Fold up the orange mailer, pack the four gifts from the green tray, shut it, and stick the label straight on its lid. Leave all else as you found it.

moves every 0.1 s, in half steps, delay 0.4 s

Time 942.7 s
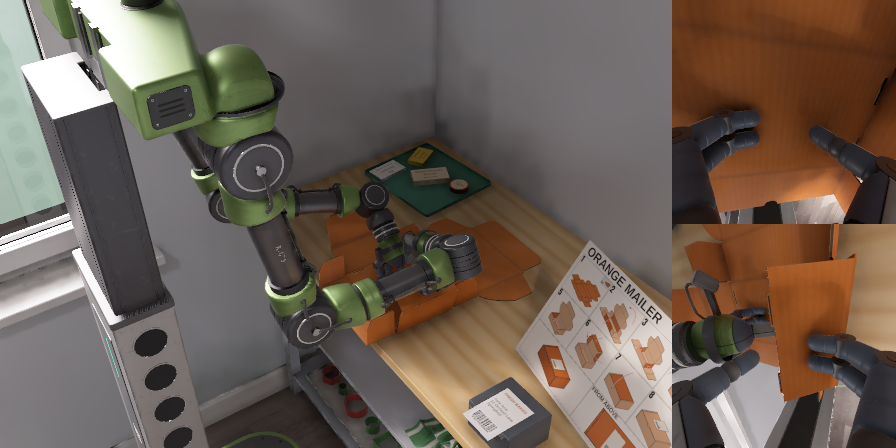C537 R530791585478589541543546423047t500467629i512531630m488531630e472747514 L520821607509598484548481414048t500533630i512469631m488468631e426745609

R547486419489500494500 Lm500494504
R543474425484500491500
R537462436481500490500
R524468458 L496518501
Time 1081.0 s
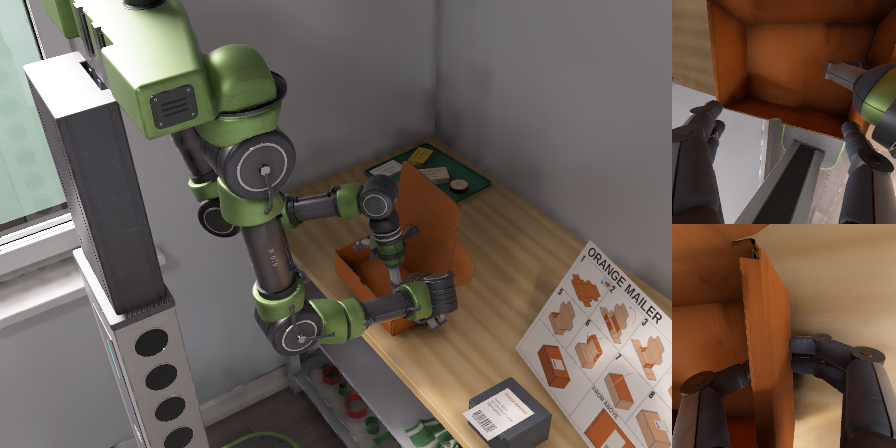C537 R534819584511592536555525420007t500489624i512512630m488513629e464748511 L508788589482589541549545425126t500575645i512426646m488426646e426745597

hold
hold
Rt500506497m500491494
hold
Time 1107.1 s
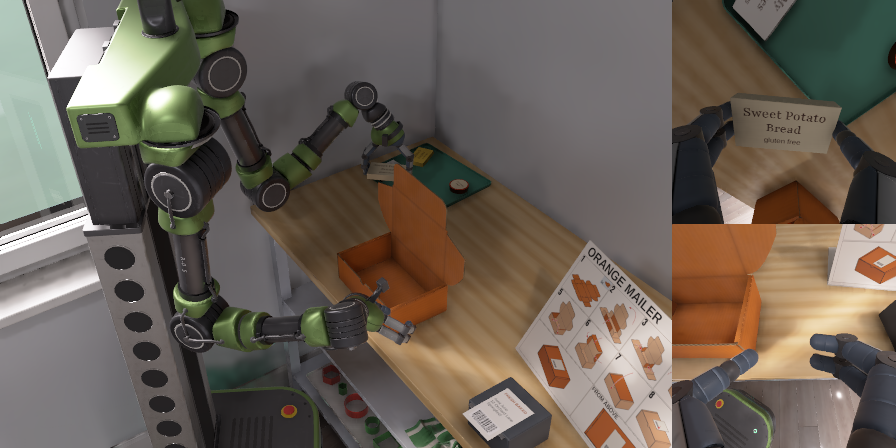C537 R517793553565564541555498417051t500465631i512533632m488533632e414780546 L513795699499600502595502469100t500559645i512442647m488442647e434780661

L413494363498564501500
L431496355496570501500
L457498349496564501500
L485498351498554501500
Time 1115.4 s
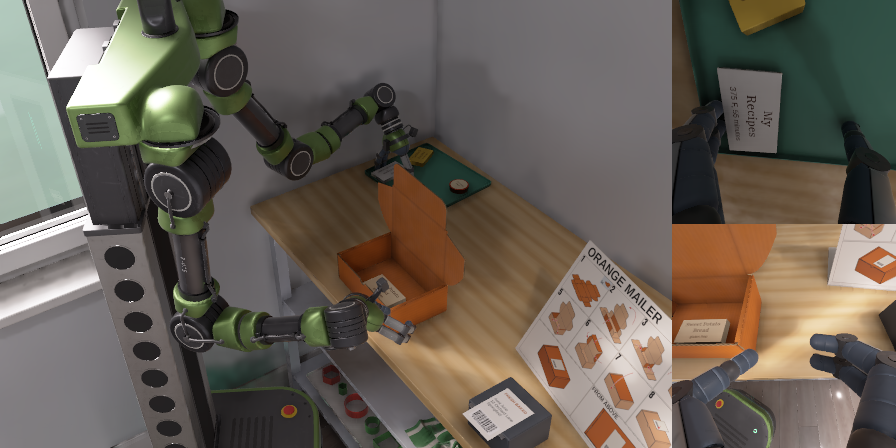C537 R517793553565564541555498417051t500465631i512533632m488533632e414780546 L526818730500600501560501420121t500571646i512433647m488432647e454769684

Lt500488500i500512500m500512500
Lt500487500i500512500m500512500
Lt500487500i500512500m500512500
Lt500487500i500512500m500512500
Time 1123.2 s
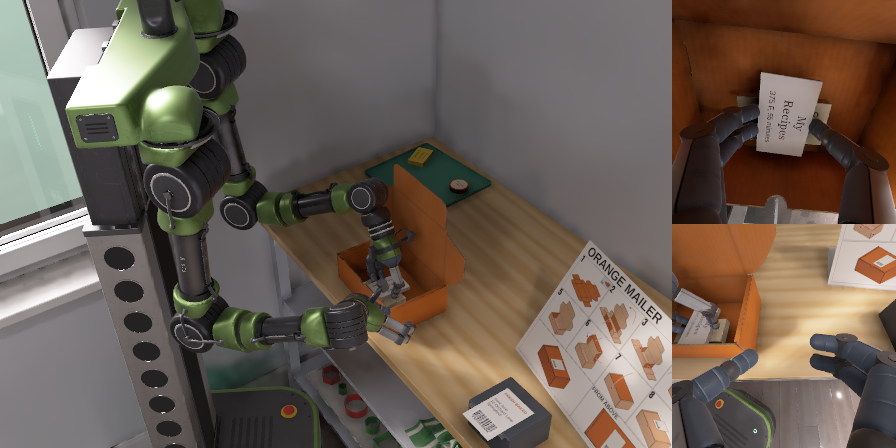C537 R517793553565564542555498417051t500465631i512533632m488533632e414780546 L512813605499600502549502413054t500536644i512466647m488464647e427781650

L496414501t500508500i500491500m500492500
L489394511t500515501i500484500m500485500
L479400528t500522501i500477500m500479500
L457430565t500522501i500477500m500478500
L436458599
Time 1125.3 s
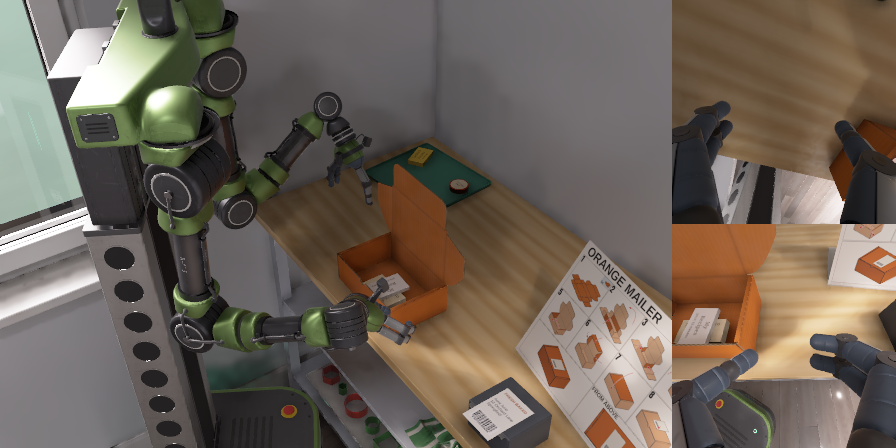C537 R517793553565564542555498417051t500465631i512533632m488533632e414781546 L497795685500600501571501429115t500567646i512434647m488434647e423781654

L605506615502484499500
L605506615502484499500
L605506615502484499500
L603506616502484499500
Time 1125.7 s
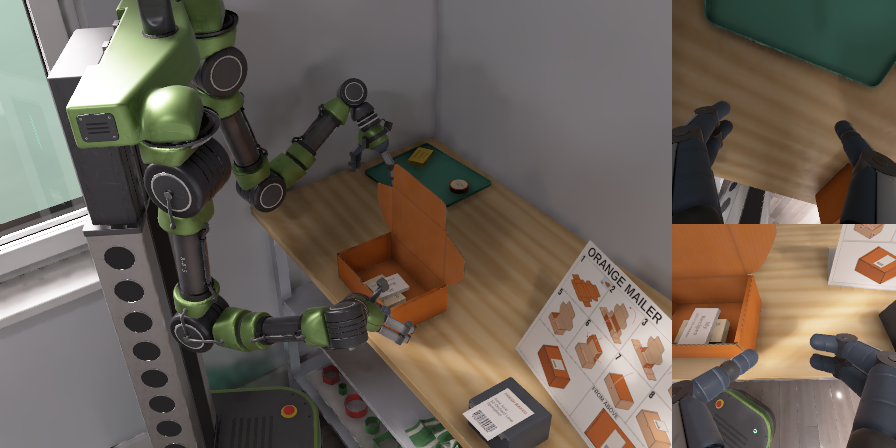C537 R517793553565564542555498417051t500465631i512533632m488533632e414780546 L514797705498600501577503436115t500567646i512434647m488434647e440778668

L605506615501484497500
L601508612503484497500
L589514604503488497500
L574522593504490499500
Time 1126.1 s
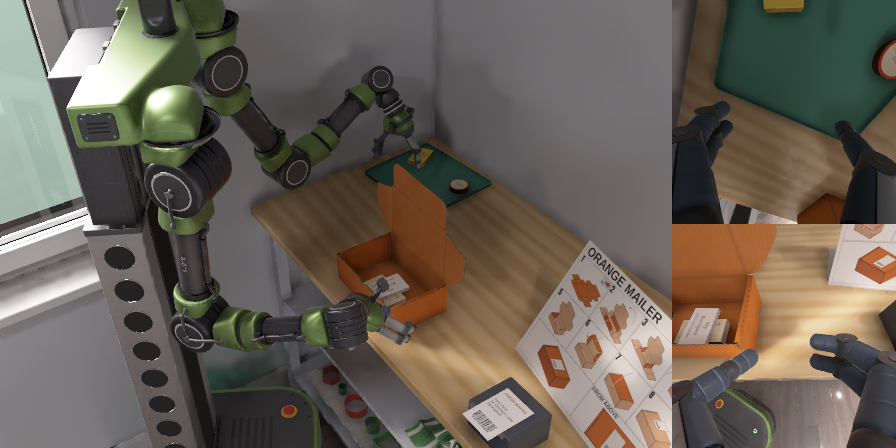C537 R517793553565564542555498417051t500465631i512533632m488533632e414780546 L531798725497600501583503444115t500567646i512434647m488434647e456769682

L552532576
L532538558
L516530535501498497500
L507516517
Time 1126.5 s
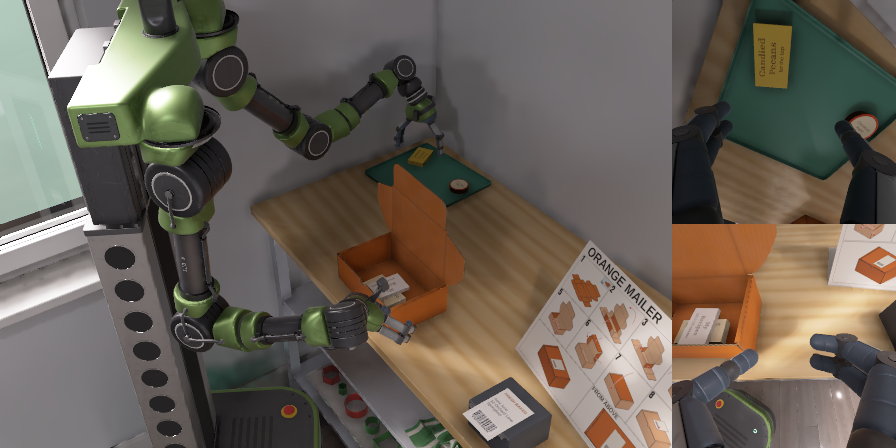C537 R517793553565564541555498417051t500465631i512533632m488533632e414780546 L547801743497600501587503450115t500567646i512434647m488434647e469756695

hold
hold
hold
hold
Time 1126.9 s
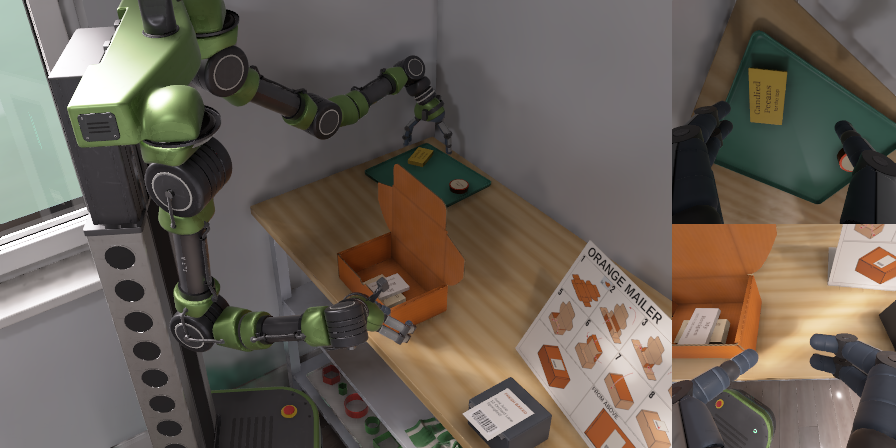C537 R517793553565564541555498417051t500465631i512533632m488533632e414780546 L551806751497600501588503452115t500567646i512434647m488434647e473748700

L499518498
L499536498
L499548496500502500500
L499548498
L499542498
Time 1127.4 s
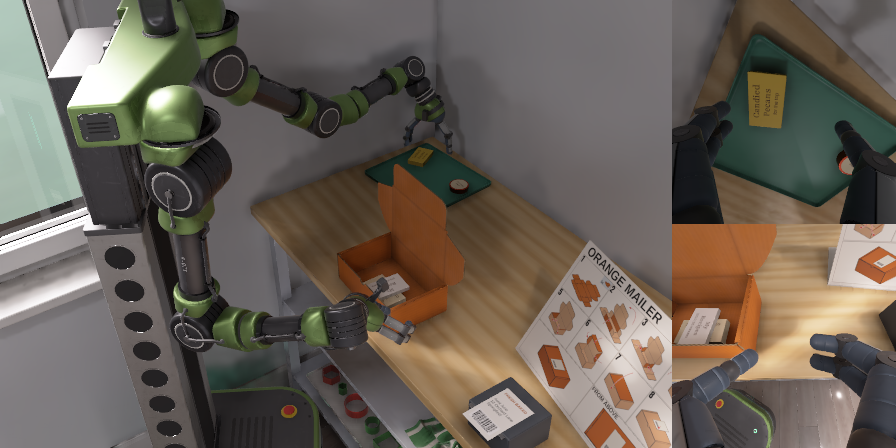C537 R517793553565564541555498417051t500465631i512533632m488533632e414780546 L552807751498600501588502452115t500567646i512434647m488434647e473748700

L497534499
L497520497
L497510497
hold
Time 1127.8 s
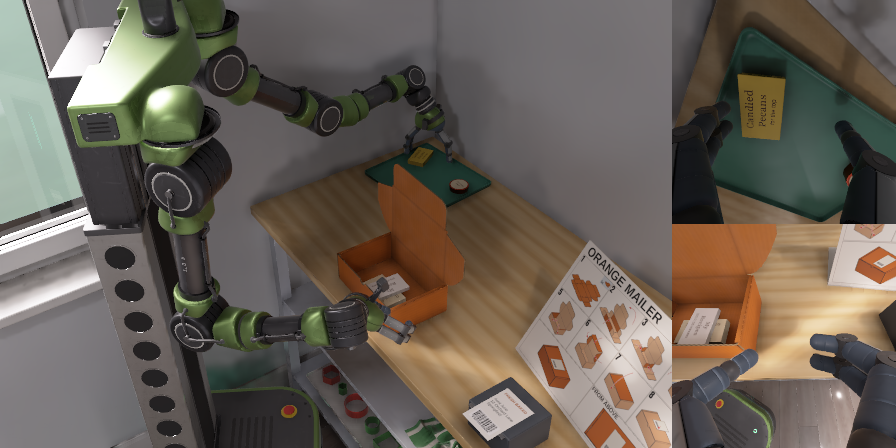C537 R517793553565564541555498417051t500465631i512533632m488533632e414780546 L552815751498600501587502451115t500567646i512434647m488434647e474747701

hold
hold
Lt500492500i500508500m500507500
Lt500489500i500511500m500511500
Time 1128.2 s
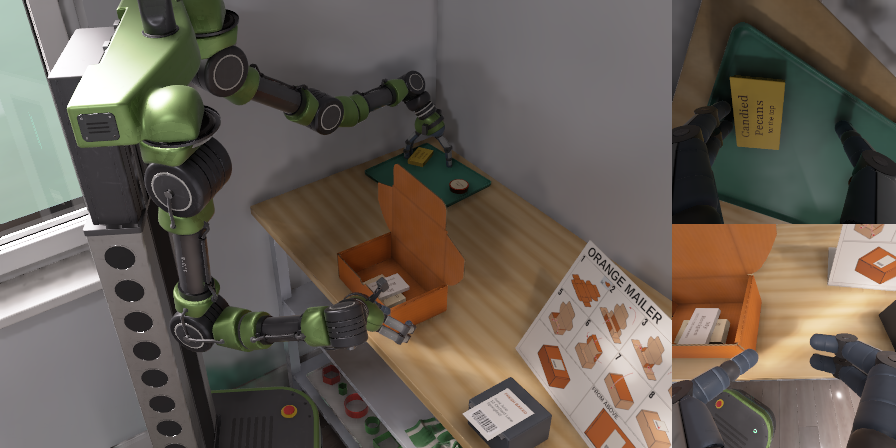C537 R517793553565564541555498417051t500465631i512533632m488533632e414780546 L552818751498600501587502451116t500567646i512434647m488434647e474746702

Lt500488500i500511500m500511500
Lt500487501i500511500m500511500
Lt500487501i500511500m500511500
Lt500487501i500511500m500511500
Lt500488500i500511500m500511500
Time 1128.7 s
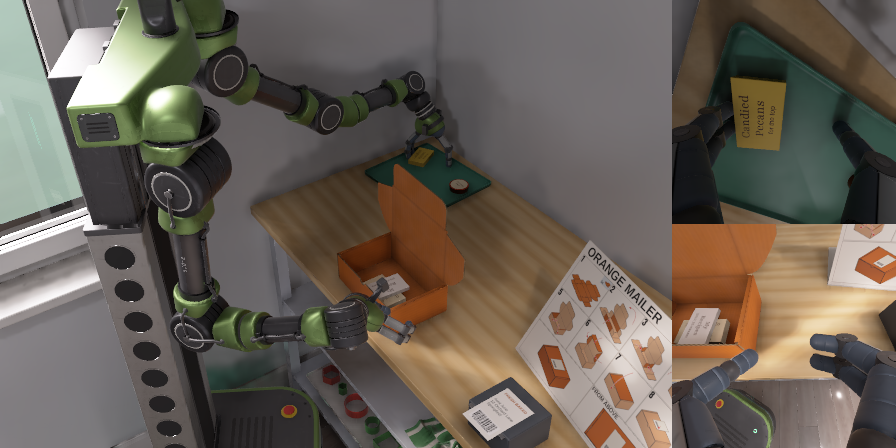C537 R517793553565564541555498417051t500465631i512533632m488533632e414780546 L552818751499600501587501451100t500561645i512443647m488443647e474746702

Lt500488500i500512500m500511500
Lt500488500i500512500m500512500
Lt500488500i500512500m500512500
Lt500488500i500511500m500512500
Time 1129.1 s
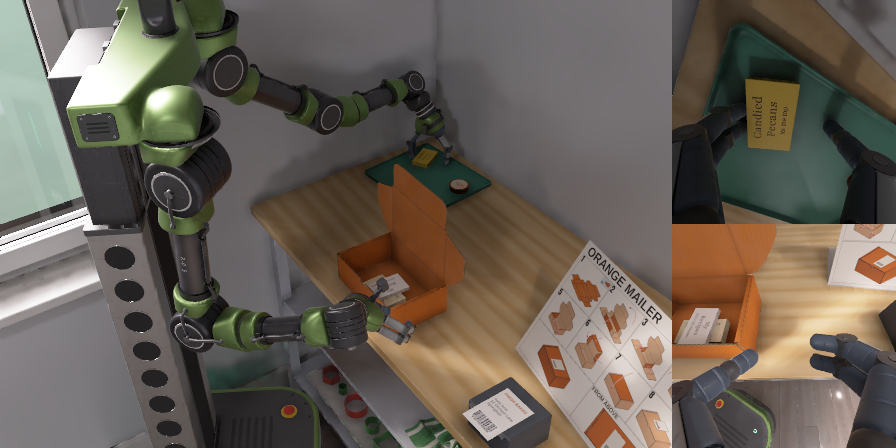C537 R517793553565564541555498417051t500465631i512533632m488533632e414780546 L552818751499600501587501451078t500550646i512455647m488455647e474746702

Lt500488500i500506500m500505500
Lt500488500i500504500m500505500
Lt500495500i500505499m500504499
Lt500492499i500509498m500509498
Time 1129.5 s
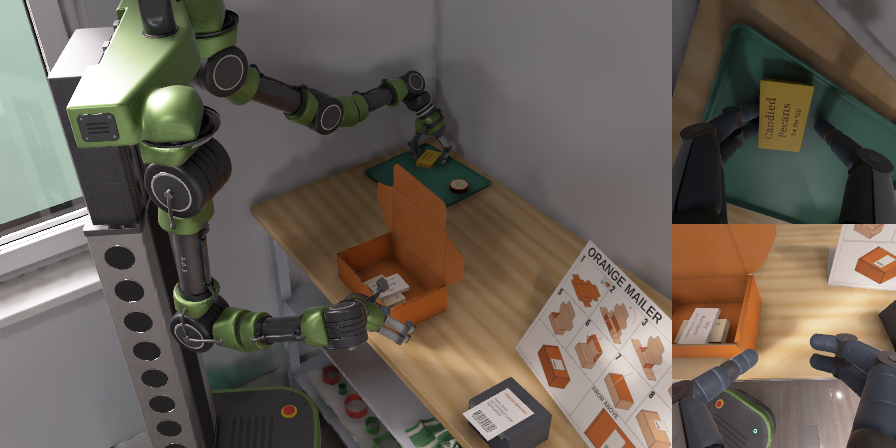C537 R517793553565564542555498417051t500465631i512533632m488533632e414780546 L552817751499600501587501451054t500540645i512469647m488468647e474746702

Lt500488497i500512497m500512497
hold
Lt500486497i500511498m500511498
Lm500510498
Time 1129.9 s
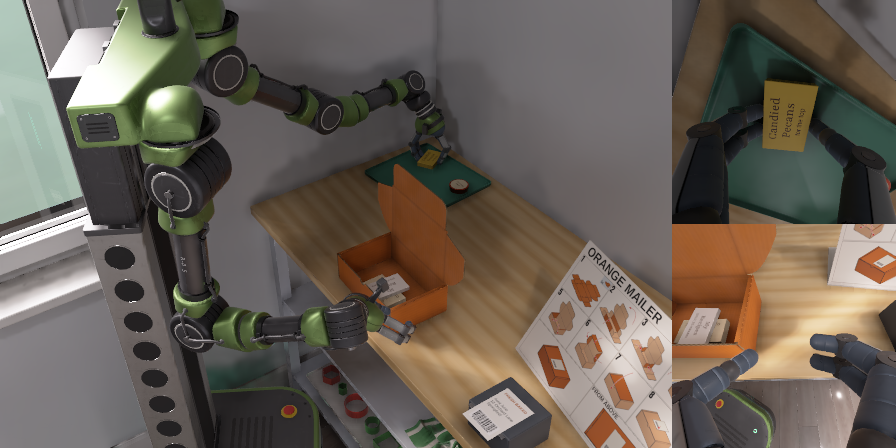C537 R517793553565564542555498417051t500465631i512533632m488533632e414780546 L552817751499600501587501451046t500535646i512472647m488471647e474746702

hold
hold
hold
hold
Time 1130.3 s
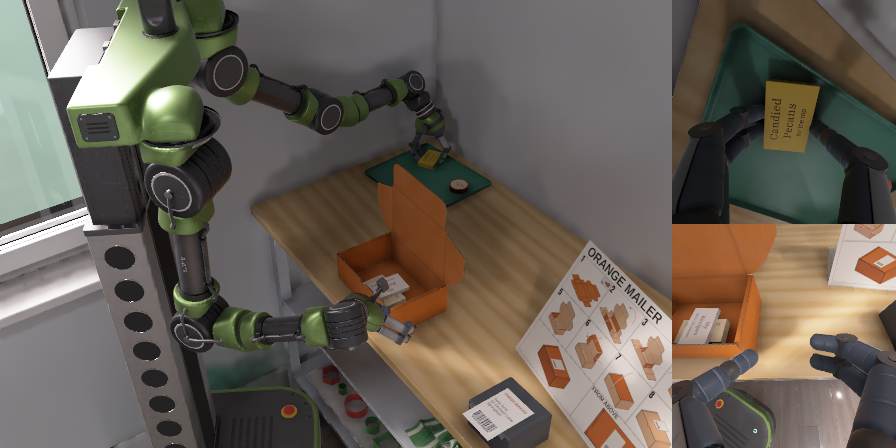C537 R517793553565564542555498417051t500465631i512533632m488533632e414780546 L552818751499600501587501451045t500535645i512473647m488473647e475746702

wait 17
L495466493
L492430486
L488402477
L475404465501502502500
L453422441501506502500
L432442415500510500500
L410464394500512500500
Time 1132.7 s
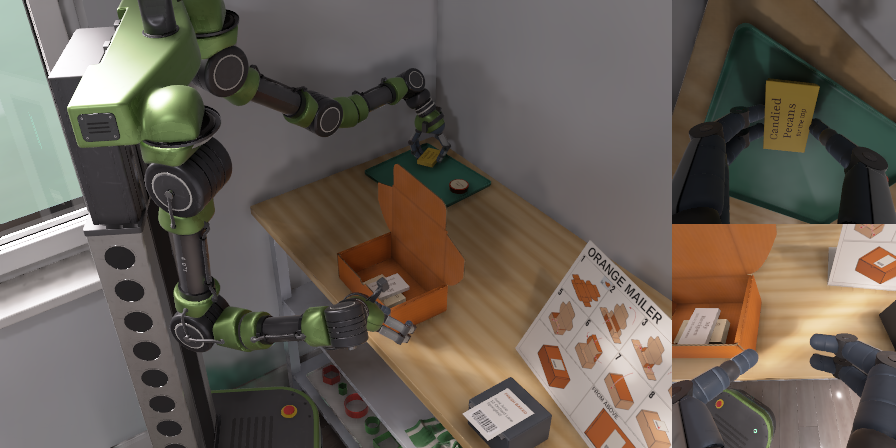C537 R517793553565564541555498417051t500465631i512533632m488533632e414781546 L552811750498600501587502451045t500535645i512473647m488473647e473750699

L396478380498514501500
L389486374498516501500
L386488371498516501500
L386490371498516501500
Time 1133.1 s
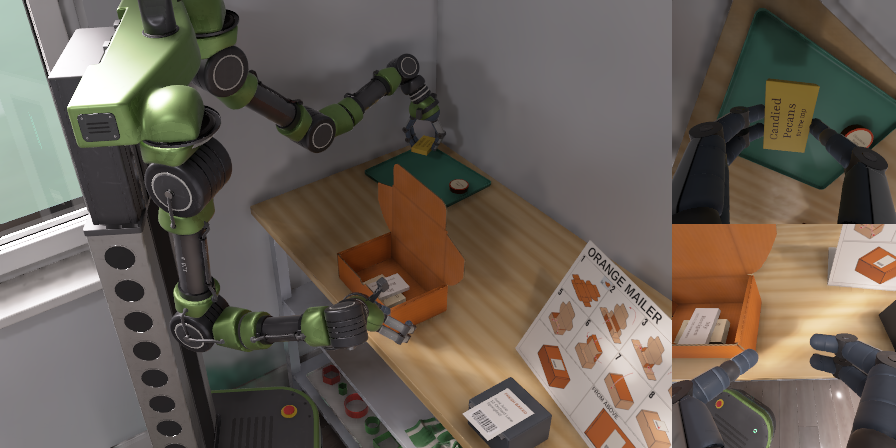C537 R517793553565564541555498417051t500465631i512533632m488533632e414780546 L544799740499600502585502448045t500535645i512473647m488473647e464762690

L386490371498516501500
L386490371498516501500
L386490371500516500500
L388490371500516500500
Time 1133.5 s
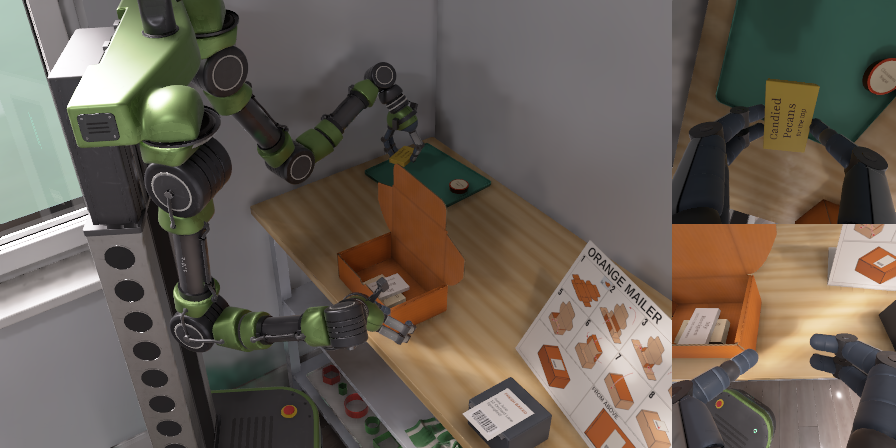C537 R517793553565564541555498417051t500465631i512533632m488533632e414780546 L526796719500600502581502441045t500535645i512473647m488473647e448774675

L391490369500518500500
L401492365497522499500
L411494359498526501500
L425496351499532503500
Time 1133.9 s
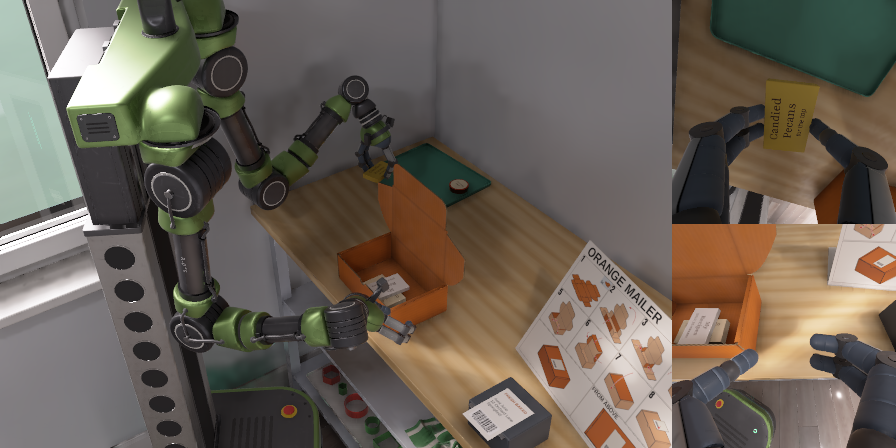C537 R517793553565564541555498417051t500465631i512533632m488533632e414780546 L507795698501600503575502434045t500535645i512473647m488473647e431780660

L441496347499534503500
L469496347497532503500
L497498348497526503500
L531500352
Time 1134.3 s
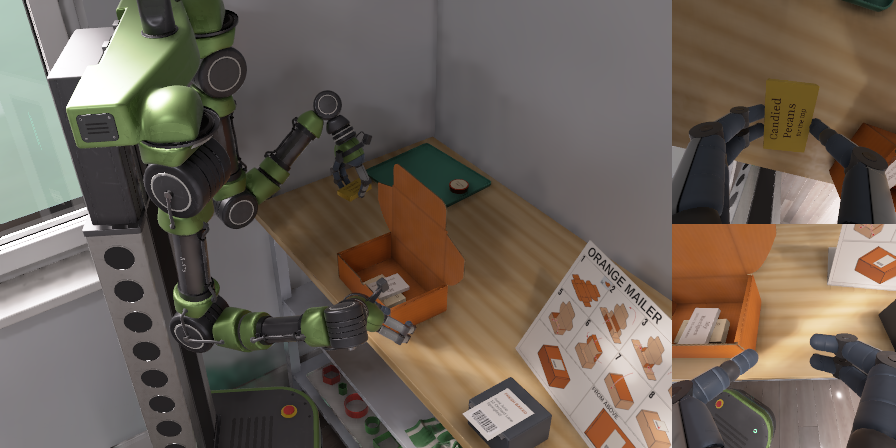C537 R517793553565564541555498417051t500465631i512533632m488533632e414780546 L491793675501600503566502425045t500535645i512473647m488473647e412781648

L559500351496510501500
L577500353
L585500352
L586500354498500501500
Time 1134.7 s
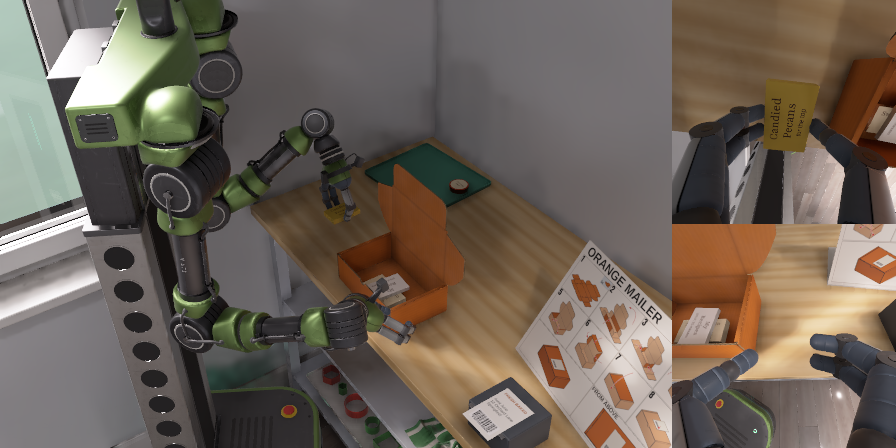C537 R517793553565564542555498417051t500465631i512533632m488533632e414780546 L486793649500600504552503415045t500535645i512473647m488473647e405780650

L583504357
L568522380
L552546410
L531574449
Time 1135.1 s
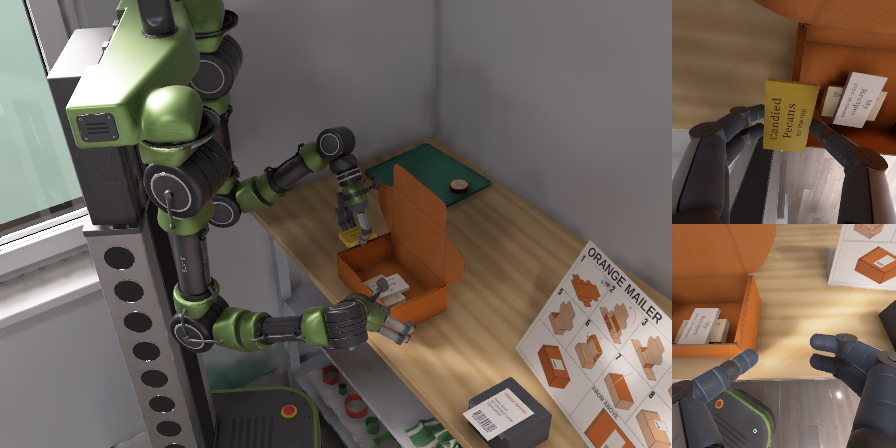C537 R517793553565564541555498417051t500465631i512533632m488533632e414781546 L499793625499600503549503413045t500535645i512473647m488473647e421781652

L516590476i500511497
L506582493
L502560499
L500532500
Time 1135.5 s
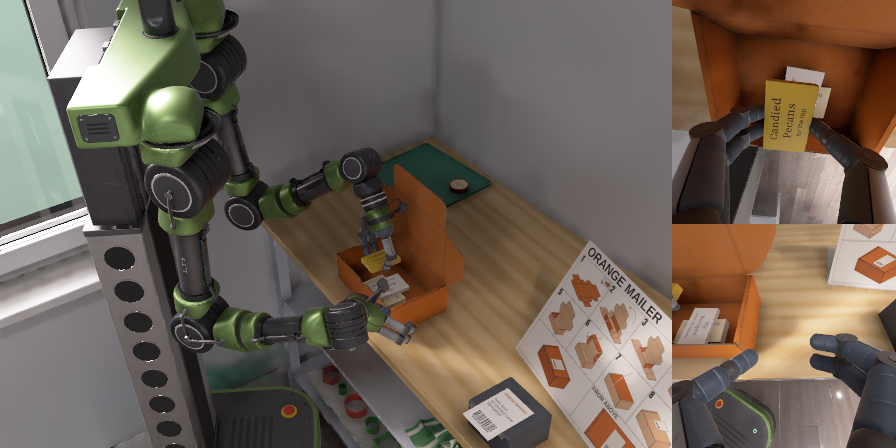C537 R517793553565564542555498417051t500465631i512533632m488533632e414780546 L510798607498600504550504413045t500535645i512473647m488473647e431780648

hold
hold
hold
L496502500t500493499i500506499m500505499
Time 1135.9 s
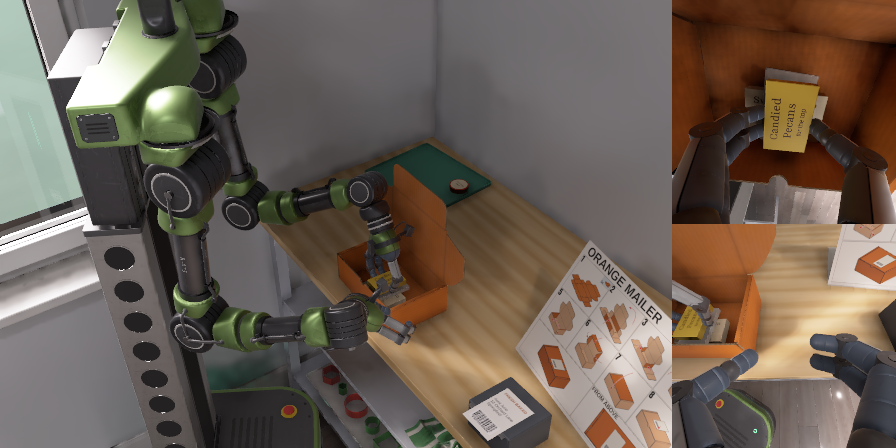C537 R517793553565564542555498417051t500465631i512533632m488533632e414780546 L512810605498600503550503413045t500535645i512473647m488473647e428781649

Lt500499500i500501500m500501500
L496500500t500502500i500498500m500498500
L496490500t500503500i500497500m500497500
L496454500t500504500i500496500m500496500
L495414504t500508500i500488500m500489500
L485400521t500510501i500485500m500486500
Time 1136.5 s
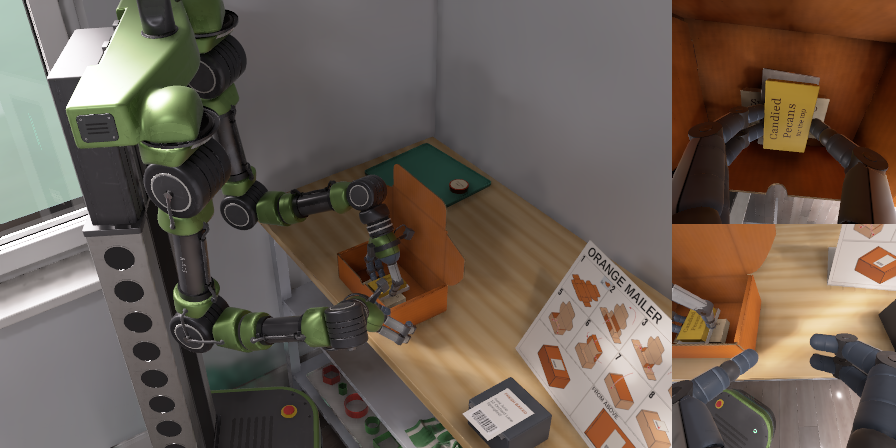C537 R517793553565564542555498417051t500465631i512533632m488533632e414780546 L512811605499600503550503413047t500536645i512472647m488472647e427781649

L469412547t500506501i500488500
L446444584t500502500
L428472615
L416488635
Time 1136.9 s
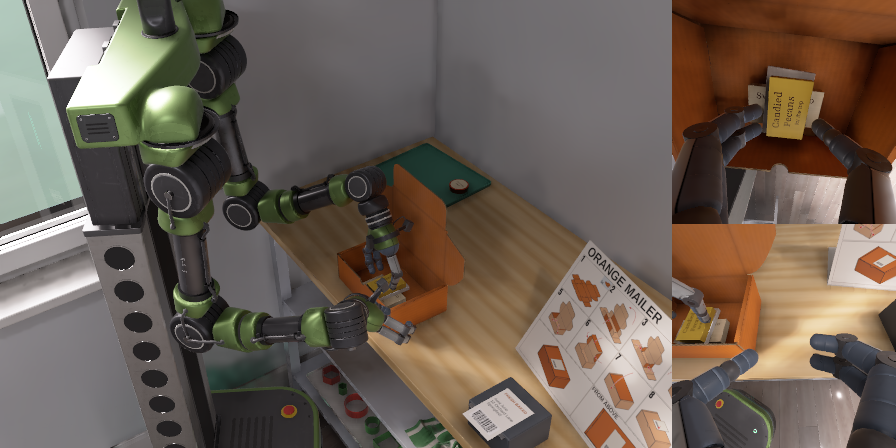C537 R517793553565564542555498417051t500465631i512533632m488533632e414780546 L511800605499600502550503413063t500543645i512463647m488463647e430781649

L411496643
L412500645
L416500646501498502500
L436502646503486501500
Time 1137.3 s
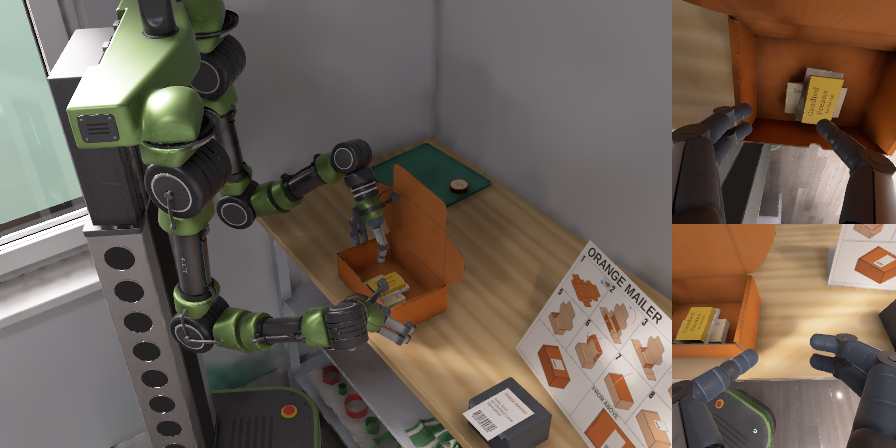C537 R517793553565564542555498417051t500465631i512533632m488533632e414780546 L501793622499600502550502413072t500545645i512457647m488456647e420781652

L462502647503472501500
L498506650503454501500
L529508652503442501500
L560508644503438501500
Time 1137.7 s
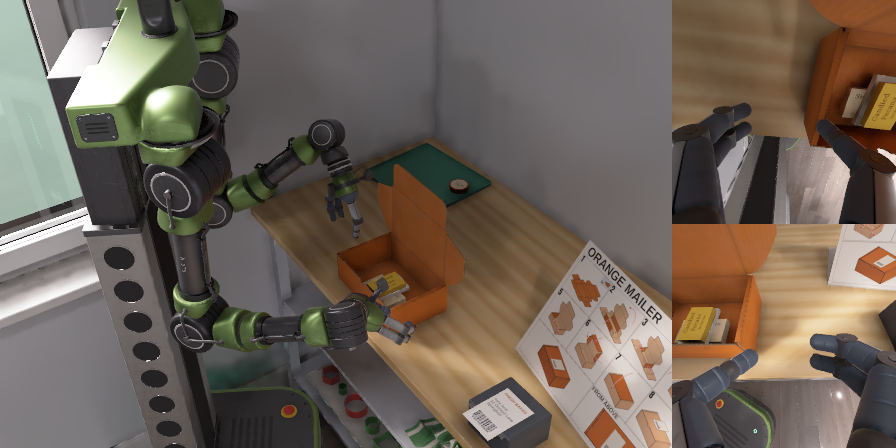C537 R517793553565564542555498417051t500465631i512533632m488533632e414781546 L487793647499600501551502414072t500545645i512456647m488456647e405780650

L583508631503440501500
L605506606503446501500
L622506589502454499500
L635504573502460499500
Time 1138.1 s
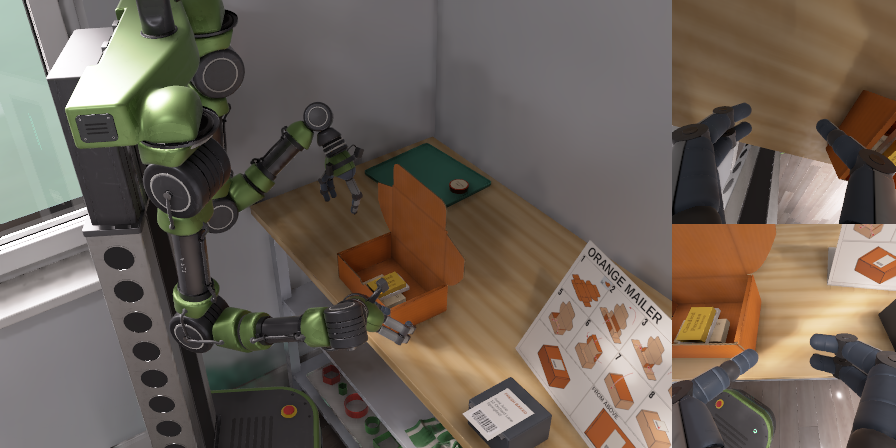C537 R517793553565564542555498417051t500465631i512533632m488533632e414781546 L490794672498600501574502433072t500545645i512456647m488456647e412781647

L641504566502464499500
L646504562502466499500
L648504561501466497500
L647504560503466497500
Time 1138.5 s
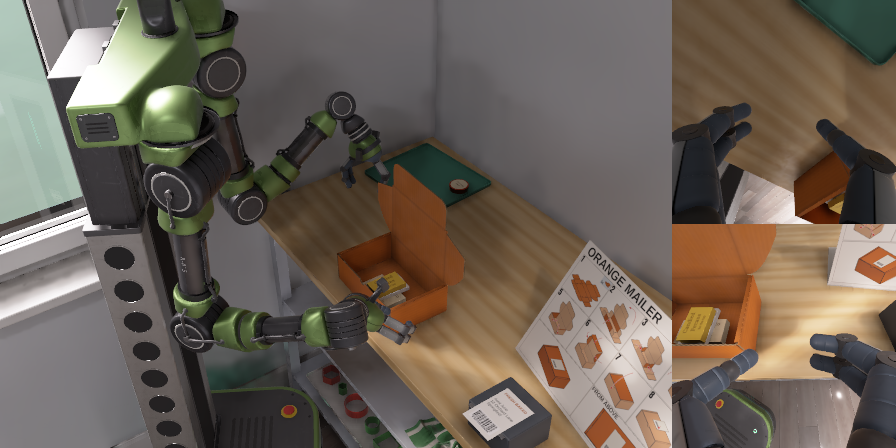C537 R517793553565564542555498417051t500465631i512533632m488533632e414781546 L509795688497600500590503457072t500545645i512456647m488456647e429781657

L647504560503466497500
L647504560503468497500
L646504558501468497500
L634510554501472497500
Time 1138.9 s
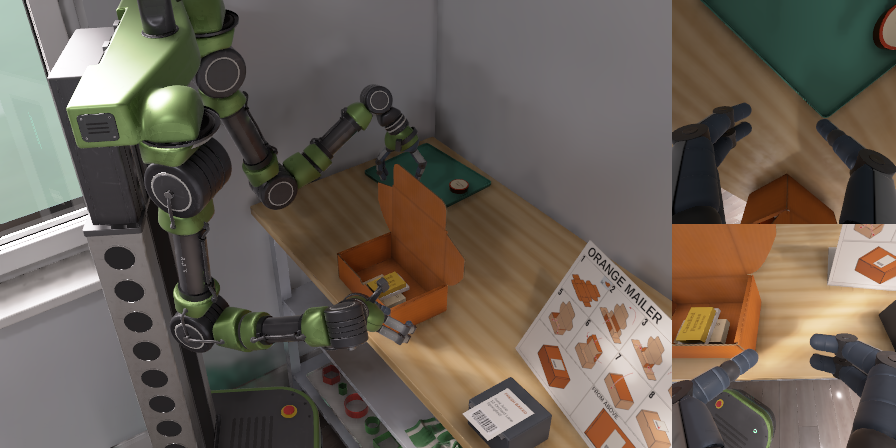C537 R517793553565564541555498417051t500465631i512533632m488533632e414780546 L533796699496600500597503475072t500545645i512456647m488456647e449776667

L618518547501476497500
L588534536503484497500
L558544526503490497500
L531536513
